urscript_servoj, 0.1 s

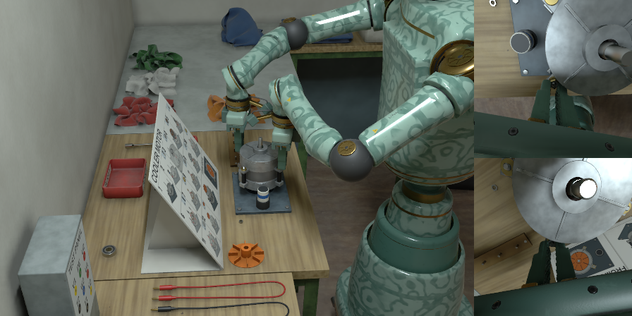R joints 82 9 -86 67 109 -103 -75, 542 -31 113, -1 1 -100, 26 97 1, 9. L joints 68 23 -73 103 106 -123 101, 435 70 114, 1 0 -100, -27 -96 0, 9. Torso joints 329. Base. Camera 634 1354 946, -5 -84 -53, -100 7 -1
servoj([1.4379, 0.1556, -1.4991, 1.1684, 1.9023, -1.8049, -1.3025]) # right
rq_move(234) # right
servoj([1.1798, 0.4026, -1.2820, 1.8046, 1.8560, -2.1500, 1.7687]) # left
rq_move(234) # left
set_torso([0.329])
set_base([0.000, 0.000, 0.0000])

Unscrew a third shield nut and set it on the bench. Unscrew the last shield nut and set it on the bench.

servoj([1.4599, 0.1607, -1.5383, 1.1715, 1.9197, -1.7694, -1.1399]) # right
rq_move(199) # right
servoj([1.1650, 0.4021, -1.2630, 1.8041, 1.8565, -2.1672, 1.5940]) # left
rq_move(199) # left
